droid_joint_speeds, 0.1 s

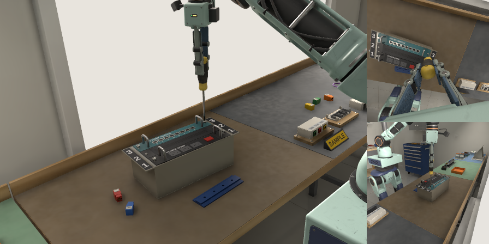R joints -14 55 -60 59 46 87 119, 640 -126 293, 1 1 -100, 46 -89 0, 31. Torso joints 451. Base. Camera -154 602 639, 70 -57 -44, -65 -76 -6

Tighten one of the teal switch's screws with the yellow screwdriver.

[0.00, -0.06, -0.01, -0.01, -0.03, 0.05, 0.07, 1.00, 0.000, 0.000, 0.000, 0.00]
